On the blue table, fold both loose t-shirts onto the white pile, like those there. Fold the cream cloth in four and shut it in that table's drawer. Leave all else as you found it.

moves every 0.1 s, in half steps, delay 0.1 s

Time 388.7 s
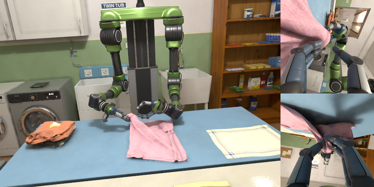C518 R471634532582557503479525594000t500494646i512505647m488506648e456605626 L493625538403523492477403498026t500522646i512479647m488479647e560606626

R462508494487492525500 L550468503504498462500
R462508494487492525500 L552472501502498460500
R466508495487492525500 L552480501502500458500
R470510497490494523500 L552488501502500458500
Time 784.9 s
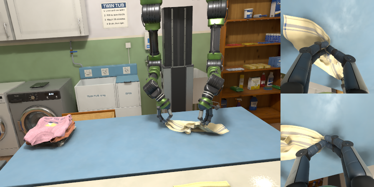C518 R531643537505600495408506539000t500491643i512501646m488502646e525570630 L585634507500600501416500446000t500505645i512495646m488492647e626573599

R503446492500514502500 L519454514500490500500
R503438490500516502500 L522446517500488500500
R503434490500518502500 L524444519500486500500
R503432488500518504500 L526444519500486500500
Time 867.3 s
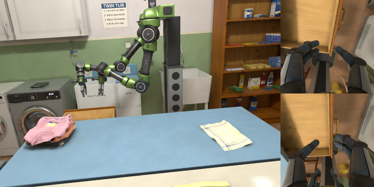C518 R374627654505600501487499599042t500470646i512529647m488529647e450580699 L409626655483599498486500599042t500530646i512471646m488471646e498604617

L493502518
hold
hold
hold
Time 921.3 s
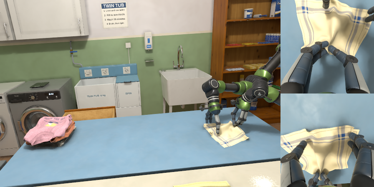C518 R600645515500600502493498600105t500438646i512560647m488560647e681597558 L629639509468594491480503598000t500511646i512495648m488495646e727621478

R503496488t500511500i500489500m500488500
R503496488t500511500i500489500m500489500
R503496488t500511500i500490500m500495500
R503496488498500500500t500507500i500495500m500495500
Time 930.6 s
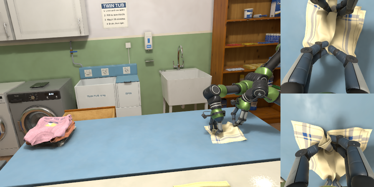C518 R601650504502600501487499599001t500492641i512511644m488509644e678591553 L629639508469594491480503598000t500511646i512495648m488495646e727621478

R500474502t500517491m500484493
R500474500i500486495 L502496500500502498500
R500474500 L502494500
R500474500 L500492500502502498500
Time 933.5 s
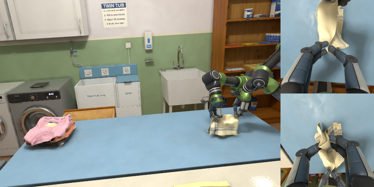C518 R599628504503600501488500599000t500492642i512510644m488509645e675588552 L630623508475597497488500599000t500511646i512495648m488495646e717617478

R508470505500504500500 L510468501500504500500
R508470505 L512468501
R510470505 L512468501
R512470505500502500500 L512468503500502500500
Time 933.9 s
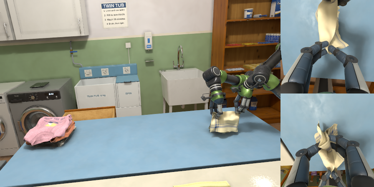C518 R600624505503600500490500599000t500492642i512510644m488509645e675588553 L631618508474597498489500599000t500511646i512495648m488495646e715617479

R511470507500504500500 L512470503
R511474507 L512474503500504500500
R510478505 L510478503
R508482503 L508482501
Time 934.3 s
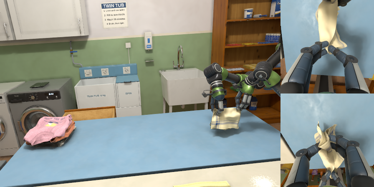C518 R601620506503600500492500600000t500492642i512510644m488509645e676589553 L633614509474597498491500600000t500511646i512495648m488495646e714616479

R506486503 L506486501
hold
R504494502
L504498502
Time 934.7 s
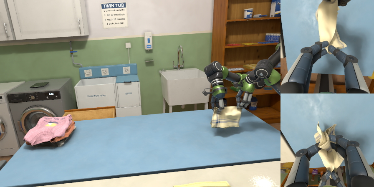C518 R602618506503600500492500600000t500492642i512510644m488509645e676589553 L633613509474597498491500600000t500511646i512495648m488495646e713615479

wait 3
L502498500
hold
R502492500e498490500 L502492500e498492500
R502480500e498478500 L502480500e498480500
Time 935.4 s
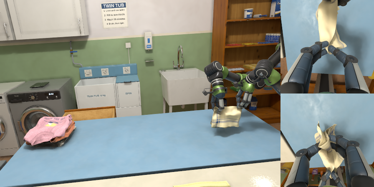C518 R602618506503600500492500600000t500492642i512510644m488509645e676589553 L633613509474597498491500600000t500511646i512495648m488495646e713615479

R502464500e498464500 L502464500e498466500
R502448500e496450500 L504450500e496452500
R504436500e496442500 L504436500e492444501
R504432500e496438500 L504432500e492440501
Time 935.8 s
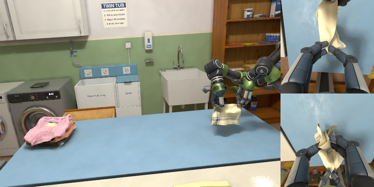C518 R602612506503600500492500600000t500492642i512510644m488509645e676583553 L633607509474597498491500600000t500511646i512495648m488495646e713609479

R502436500e496438500 L502436500e494440501
R502440500e496440500 L502440500e496442500
R502442500e496440500 L502442500e496442500
R502442500e498440500 L502442500e496442500
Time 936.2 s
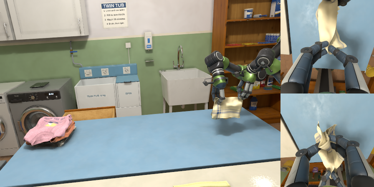C518 R602602506503600500492500600000t500492642i512510644m488509645e675573553 L633597509474597498491500600000t500511646i512495648m488495646e712600479

R502440500e498440500 L502442500e498442500
R502442500e498440500 L502442500e498442500
R502442500e498440500 L502444500e498442500
R502442500e498440500 L502444502e498442500
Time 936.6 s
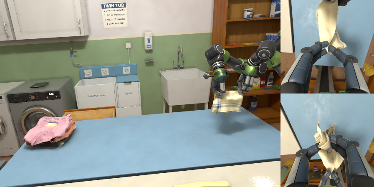C518 R602593506503600500492500600000t500492642i512510644m488509645e675564553 L633588509474597498491500600000t500511646i512495648m488495646e712591479

R502442500e498440500 L502444502e498442500
R502444500e498442500 L504444502e498442500
R504446502e498442500 L504444500e500444500
R504450502e500444500 L504450500e502446498
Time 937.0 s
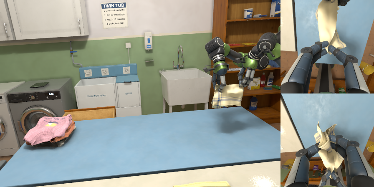C518 R602584506503600500492500600000t500492642i512510644m488509645e675555553 L633579509474597498491500600000t500511646i512495648m488495646e712582479

R504458500e500448502 L502460500e506450499
R502472500e500462500 L502474500e504466498
hold
hold
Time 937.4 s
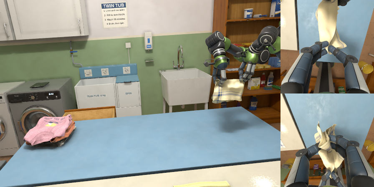C518 R602578506503600500492500600000t500492642i512510644m488509645e676549553 L633573509474597498491500600000t500511646i512495648m488495646e713576479

hold
hold
hold
hold
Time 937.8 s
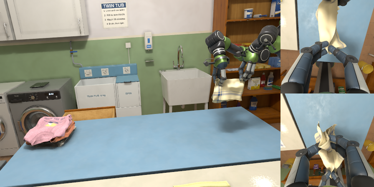C518 R602578506503600500492500600000t500492642i512510644m488509645e676549553 L633573509474597498491500600000t500511646i512495648m488495646e713575479

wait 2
R510504503 L510504503
R518512506 L518510506
R529522511 L529520511
R539528516 L539528516
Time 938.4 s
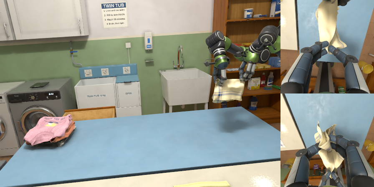C518 R603579506503600500492500600000t500492642i512510644m488509645e677551554 L635574509474597498491500600000t500511646i512495648m488495646e715577479

R544532519 L544532519
R546534519 L546534519
R547536517 L546536519
R545536517 L544536519500500498500
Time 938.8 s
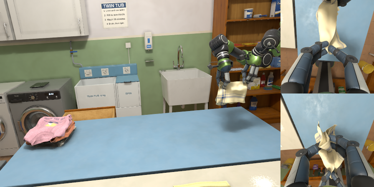C518 R610585509503600500492500600000t500492642i512510644m488509645e684559556 L641579512474597498491500600000t500511646i512495648m488495646e723580479

R545536517 L545536517
R544536519 L547536517
R546536519 L546536519
R546536519 L546536519
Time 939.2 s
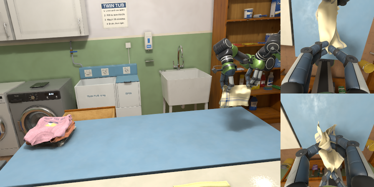C518 R616591512503600500492500600000t500492642i512510644m488509645e690565559 L648585515475597498491500600000t500511646i512495648m488495646e731583478

R547536517500498500500 L546536519500498500500
R547536517 L546536519
R547536517 L546536519
R546536519 L546538519
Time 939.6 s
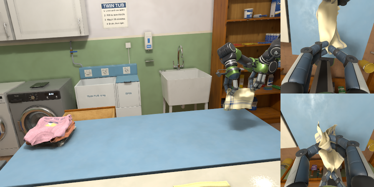C518 R623597515503600500491500600000t500492642i512510644m488509645e697571561 L655591518475597498491500600000t500511646i512495648m488495646e740585477

R546536519 L547536517
R546538519 L546536519
R547536517 L546536519500500498500
R545536517 L546536519
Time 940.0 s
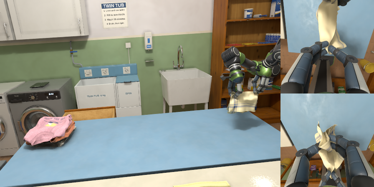C518 R631603517503600500491500600000t500492642i512510644m488509645e705576564 L662597521475597498490500600000t500511646i512495648m488495646e747586474

R545536517 L545536517
R544536519 L546536519
R546536519500498500500 L547538517
R546536519 L546536519
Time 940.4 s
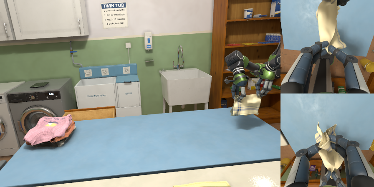C518 R637609520503600500491500600000t500492642i512510644m488509645e712580567 L669603523476597497490500600000t500511646i512495648m488495646e754587472

R547536517 L547536517
R545536517 L544536519
R541532516 L541532516
R533528513 L535528514
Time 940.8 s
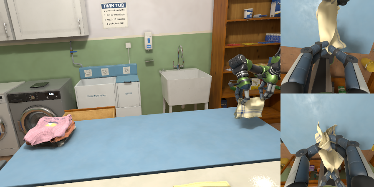C518 R645615523503600500490500599000t500492642i512510644m488509645e720582570 L676609526476597497490500600000t500511646i512495648m488495646e760587468

R527520511 L527520511
R519516508 L520514506502498498500
R512508503 L514508505
L508504503
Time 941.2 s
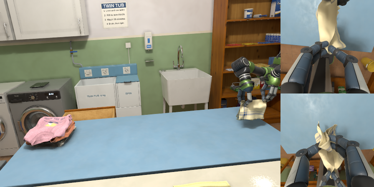C518 R648618525503600500490500599000t500492642i512510644m488509645e724584572 L680612528476597498490500599000t500511646i512495648m488495646e763586466

R504500500 L504502500500500500500
L502500500
hold
hold
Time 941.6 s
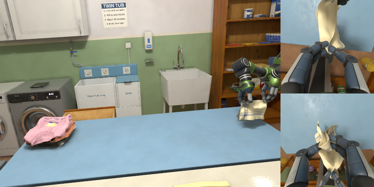C518 R649618525503600500490500599000t500492642i512510644m488509645e724584572 L680613528477597498490500599000t500511646i512495648m488495646e763586466

hold
hold
hold
B500496500
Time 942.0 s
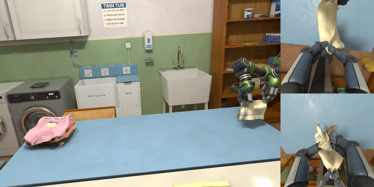C518 R649618525503600500490500599000t500492642i512510644m488509645e724584572 L680613528477597498490500599000t500511646i512495648m488495646e763586466

B500489500
B499481500
B499474499
B499467499
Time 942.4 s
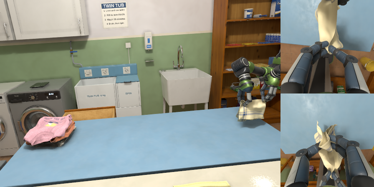C518 R649618529503600501490499599000t500492642i512510644m488509645e724584579 L680613533477597498490499599000t500511646i512495648m488495646e762586473

B498460499
B498454499
B498449499
B498444499
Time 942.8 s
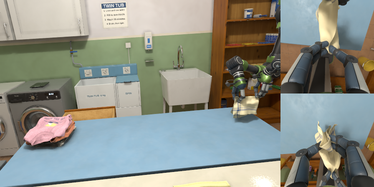C518 R648618549503600501490500600000t500492642i512510644m488509645e723584599 L679613552477597498490500600000t500511646i512495648m488495646e761586493

B498440498
B498437498
B497434498
B497432499
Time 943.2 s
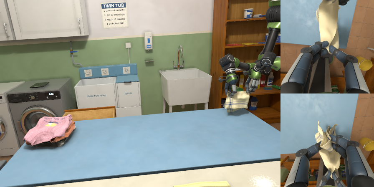C518 R646619576503600500491500600000t500492642i512510644m488509645e721584626 L677613579477597498491500600000t500511646i512495648m488495646e759586520

B497431499
B498431498
B498431498
B498433498
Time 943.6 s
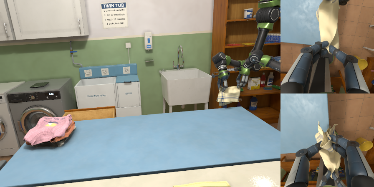C518 R645618606503600500491500600000t500492642i512510644m488509645e720584656 L676613609477597498491500600000t500511646i512495648m488495646e757586550

B497435499
B497438499
B498442499
B498447498
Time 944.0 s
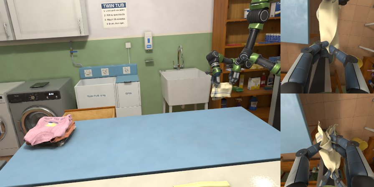C518 R643618635503600500492500600000t500492642i512510644m488509645e719584683 L675613638477597498491500600000t500511646i512495648m488495646e756586577

B498452498
B498457499
B499464499
B499471499
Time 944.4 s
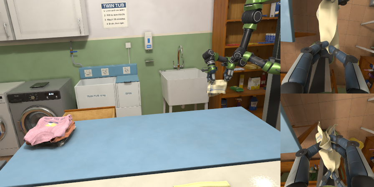C518 R642619656503600500492500600000t500492642i512510644m488509645e718584702 L674613659477597498492500600000t500511646i512495648m488495646e755586596

B499478500
B499484500
B500492500
B503495500
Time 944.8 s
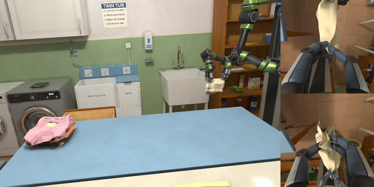C518 R642618665503600500492500600000t500492642i512510644m488509645e718584710 L674613667477597498492500600000t500511646i512495648m488495646e755586603

B511489500
B522479500
B532469500
B539462500
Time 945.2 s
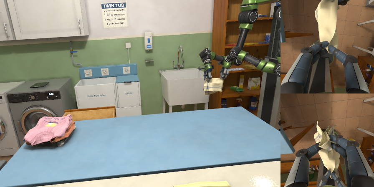C518 R637618668502600501492499600000t500492642i512510644m488509645e709584717 L668612671476597499492499600000t500511646i512495648m488495646e746586611

B541459499
R498502504 B540461499
B536465500
B528472500
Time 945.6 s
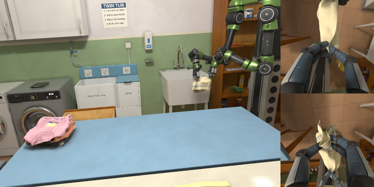C518 R615619687503600500492500600000t500492642i512510644m488509645e691584733 L647613690477597498492500600000t500511646i512495648m488495646e727586626

B518482500
B508493500
B504499500
B508501500
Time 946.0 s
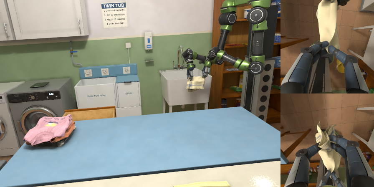C518 R609619693503600500492500600000t500492642i512510644m488509645e686584737 L641613695477597498492500600000t500511646i512495648m488495646e722586630

B515500500
B522499500
B528498500
B534498500
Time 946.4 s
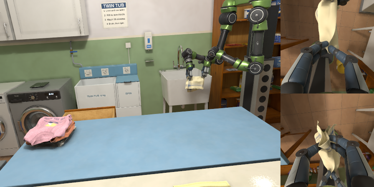C518 R603618691503600500492500600000t500492642i512510644m488509645e676584737 L634613694476597499492500600000t500511646i512495648m488495646e713586630

B538498499
B543499499
B547499500
B551498500
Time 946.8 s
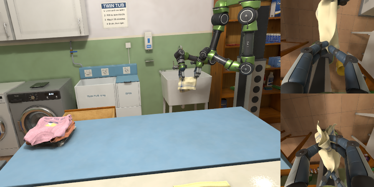C518 R585618691503600500493500600000t500492642i512510644m488509645e658584736 L616613694476597498492500600000t500511646i512495648m488495646e694586629

B554498500
B557498499
B559498499
B560497499
